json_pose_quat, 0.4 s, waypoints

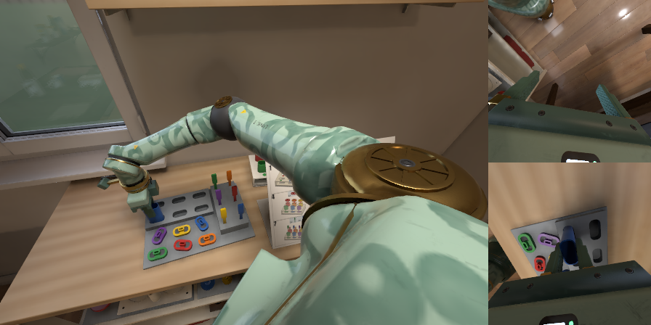R 549 -183 883, 0 0 -100, 80 -60 0, 24. L 323 430 799, 0 0 -100, 0 100 0, 110. Base. Head -54 43. Camera 102 -67 1416, 43 -60 -68, -81 -58 0
{"right": {"position": [0.549, -0.183, 0.883], "rotation": [0.001, -0.895, -0.446, -0.002], "gripper": 0.024}, "left": {"position": [0.323, 0.430, 0.799], "rotation": [0.000, 0.000, -1.000, 0.000], "gripper": 0.110}, "base": [0.000, 0.000, 0.000], "head": [-0.946, 0.746]}

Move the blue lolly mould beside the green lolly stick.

{"right": {"position": [0.549, -0.183, 0.889], "rotation": [0.000, -0.895, -0.446, -0.006], "gripper": 0.000}, "left": {"position": [0.324, 0.430, 0.798]}, "base": [0.000, 0.000, 0.001], "head": [-0.932, 0.750]}
